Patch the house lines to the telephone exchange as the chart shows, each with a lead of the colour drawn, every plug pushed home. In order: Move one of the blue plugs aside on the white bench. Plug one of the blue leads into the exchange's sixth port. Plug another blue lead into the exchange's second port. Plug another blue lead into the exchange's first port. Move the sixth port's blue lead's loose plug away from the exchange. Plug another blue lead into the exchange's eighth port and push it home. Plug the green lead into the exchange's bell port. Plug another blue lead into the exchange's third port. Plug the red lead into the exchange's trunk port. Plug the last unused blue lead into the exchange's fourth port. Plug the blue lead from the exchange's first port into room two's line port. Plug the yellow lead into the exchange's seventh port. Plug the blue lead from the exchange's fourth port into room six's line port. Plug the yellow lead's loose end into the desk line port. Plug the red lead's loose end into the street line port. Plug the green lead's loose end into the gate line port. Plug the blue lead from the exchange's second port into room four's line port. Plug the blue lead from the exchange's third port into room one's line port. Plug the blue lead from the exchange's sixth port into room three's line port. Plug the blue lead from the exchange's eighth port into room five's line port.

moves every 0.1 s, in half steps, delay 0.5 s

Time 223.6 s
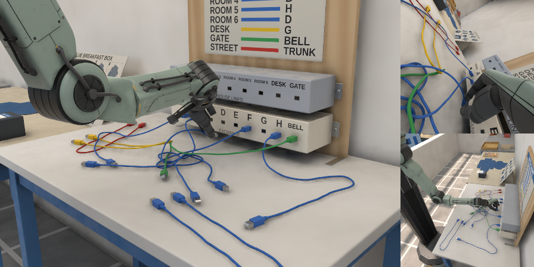C516 R504578533538583540460475588000t520543649i522572650m508554576r487550568e447530416

R509556511
R511552509
R508536505
hold
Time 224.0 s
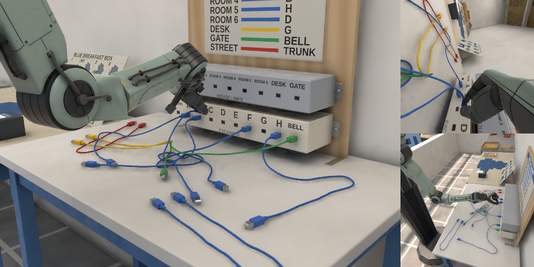C516 R498563538550567556438482577001t520543649i522572650m508554576r486552568e443532413

hold
R500500500
hold
hold
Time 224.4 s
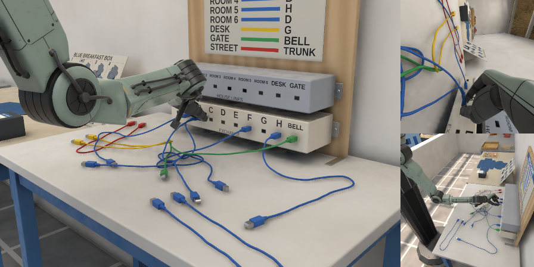C516 R499572541552562559434485573001t520543649i522572650m508554576r486552568e444531415

hold
R502498500500498500500
R504498502500496500500
R506498505500496500500
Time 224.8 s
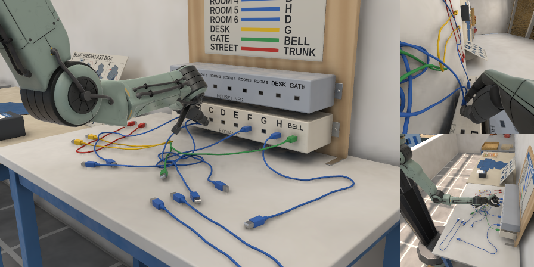C516 R499574541552562559434484573001t520543649i522572650m508554576r486552568e444531416

R507500507t503514495
R507500509
R507500507
R507498507
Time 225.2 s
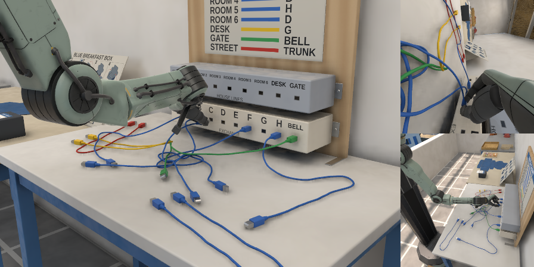C516 R499574541551562560433485573001t520543649i522572650m508554576r486552568e445530416

R507498507
hold
hold
hold
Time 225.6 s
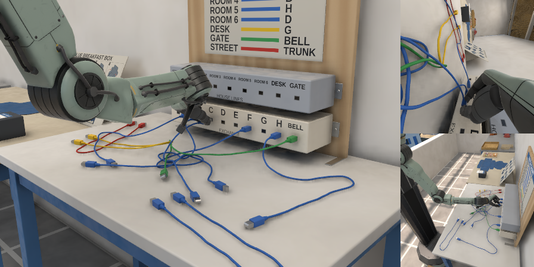C516 R501574543550562561432485572001t520543648i522572650m508554576r486552568e446529418

hold
R506500505
R507502509502498500500t502523491i503476491m500499501r500499501
R509502511t504535484i506465483
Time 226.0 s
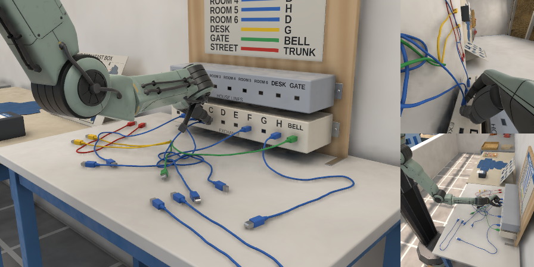C516 R501574544550562561432485572001t521544648i522572650m508554576r486552568e447529419

R513500513t503536483i506464482
R516500518500498500500i507464482r500500499
R518500520t503536483m500501499
R518498520
